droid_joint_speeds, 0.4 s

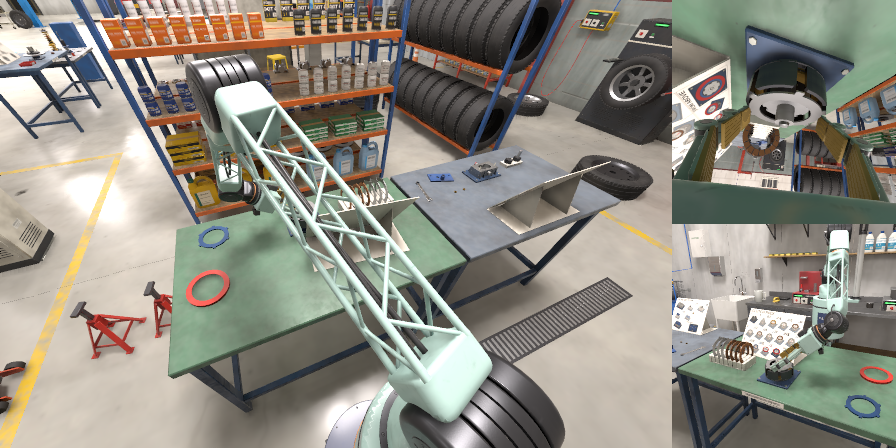R joints -17 64 85 -63 59 -36, 929 -4 952, 15 -76 -63, 98 19 0, 127. Torso joints 279. Base. Camera 56 179 1712, 66 -27 -71, -38 -93 0

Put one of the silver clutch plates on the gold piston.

[0.00, 0.01, -0.01, 0.01, -0.01, -0.01, 0.19, 0.000, 0.000, 0.000, 0.000]
